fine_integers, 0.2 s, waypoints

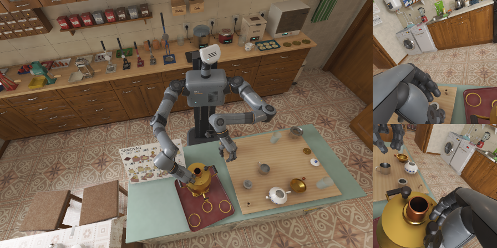R 684 -130 282, -23 12 -97, 60 80 -4, 28, tips 17 25 123, 26 69 125, 6 69 125, -13 41 65. L 599 82 329, 24 -13 -96, -67 -74 -7, 23, tips 17 -28 123, 25 -67 124, 6 -68 124, -13 -40 66. Base. Camera 1034 -64 1238, -60 -7 -80, -1 100 -8
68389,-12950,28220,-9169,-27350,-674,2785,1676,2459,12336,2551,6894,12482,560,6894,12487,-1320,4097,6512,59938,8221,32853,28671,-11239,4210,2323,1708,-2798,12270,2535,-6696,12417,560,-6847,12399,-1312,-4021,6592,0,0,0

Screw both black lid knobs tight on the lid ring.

68372,-12905,28371,-5109,-27520,-962,2705,1685,2425,12338,2509,6794,12479,560,6813,12480,-1340,4101,6549,63111,-1400,32403,29734,-6055,5202,2767,1717,-2461,12355,2531,-6856,12411,560,-6825,12385,-1311,-4016,6582,-7,0,6
